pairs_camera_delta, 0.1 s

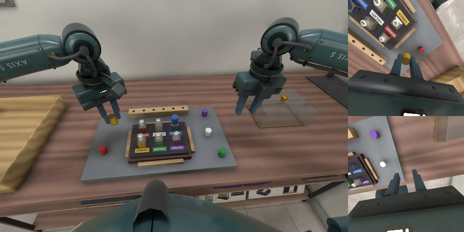R 219 -18 465, 0 70 71, 100 -7 7, 34. L -183 2 449, -1 69 72, -78 45 -44, 21. Base. Camera 475, 0 -70 -71

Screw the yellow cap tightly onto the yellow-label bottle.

R: position x=+0 y=+0 z=+0 rotation rx=-0.1 ry=+0.1 rz=-0.1 | L: position x=+38 y=+10 z=-10 rotation rx=+0.0 ry=-16.9 rz=-17.8 grip=-21 | base forward=+0 left=+0 turn_left=+0.0
